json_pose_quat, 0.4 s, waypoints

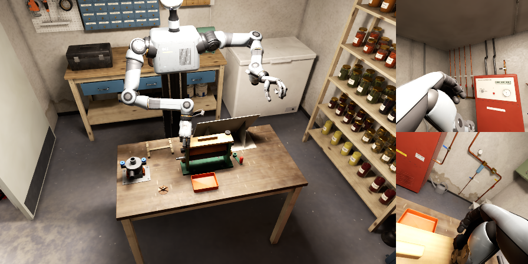R 525 -19 249, 1 0 -100, 94 -35 1, 32, tips 16 22 123, 26 72 124, 6 70 124, -14 43 56. L 592 423 550, 81 -13 -58, -52 -62 -58, 45, tips 17 -16 123, 26 -77 125, 6 -77 125, -13 -40 67. Base. Camera 1579 -205 1288, -73 17 -66, 22 98 1
{"right": {"position": [0.525, -0.019, 0.249], "rotation": [0.003, 0.821, 0.570, 0.003], "gripper": 0.032, "thumb": [0.016, 0.022, 0.123], "index": [0.026, 0.072, 0.124], "middle": [0.006, 0.070, 0.124], "ring": [-0.014, 0.043, 0.056]}, "left": {"position": [0.592, 0.423, 0.550], "rotation": [0.144, -0.788, 0.410, -0.436], "gripper": 0.045, "thumb": [0.017, -0.016, 0.123], "index": [0.026, -0.077, 0.125], "middle": [0.006, -0.077, 0.125], "ring": [-0.013, -0.040, 0.067]}, "base": [0.000, 0.000, 0.000]}

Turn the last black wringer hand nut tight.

{"right": {"position": [0.524, -0.019, 0.250], "rotation": [0.003, 0.583, 0.813, 0.002], "gripper": 0.040, "thumb": [0.017, 0.018, 0.123], "index": [0.026, 0.075, 0.125], "middle": [0.006, 0.075, 0.124], "ring": [-0.013, 0.041, 0.065]}, "left": {"position": [0.591, 0.424, 0.549], "rotation": [0.143, -0.788, 0.410, -0.436], "thumb": [0.018, -0.016, 0.123], "ring": [-0.013, -0.041, 0.066]}}
